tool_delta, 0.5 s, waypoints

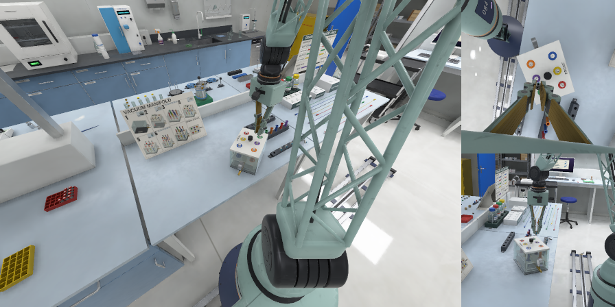R 143 489 604, -1 100 -1, -62 0 78, 11. Base. Head -33 48. Camera 727, 0 74 67, 100 0 0

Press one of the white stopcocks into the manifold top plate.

R562523488497504579490 B500500500
